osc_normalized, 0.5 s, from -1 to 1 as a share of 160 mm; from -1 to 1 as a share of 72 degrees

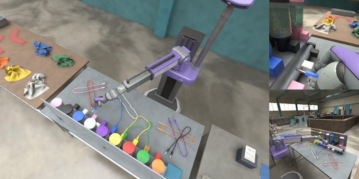R 795 -394 170, 52 0 -85, 1 -100 1, 0, tips 16 41 122, 15 64 122, 7 33 70, -8 28 65, -17 31 57. Base. Camera 1150 129 1309, -50 -25 -83, -52 85 6

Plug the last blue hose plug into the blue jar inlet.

[0.143, 0.010, -0.072, 0.000, 0.000, 0.000, 1.00, -0.025, -0.115, 0.092, -0.031, 0.126, 0.069, 0.000, 0.000, 0.000, 0.001, 0.000, -0.015, 0.001, 0.000, -0.015, 0.000, 0.000, 0.000]
